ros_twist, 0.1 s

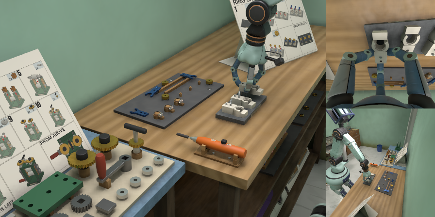R 394 -19 54, 12 -2 -99, 56 83 5, 30, tips 0 -22 146, 20 11 146, -21 11 146. Base. Camera -14 1125 584, 48 -75 -46, -85 -53 -2

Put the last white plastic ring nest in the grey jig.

twist: {linear: {x: 0.004, y: 0.001, z: -0.025}, angular: {x: 0.00, y: 0.00, z: 0.05}}
gripper: {position: 0.014}
thumb: {thumb_x: 0.000, thumb_y: 0.000, thumb_z: 0.000}
index: {index_x: 0.000, index_y: 0.000, index_z: 0.000}
middle: {middle_x: 0.000, middle_y: 0.000, middle_z: 0.000}
cmd_vel: {linear: {x: 0.000, y: 0.000}, angular: {z: 0.00}}
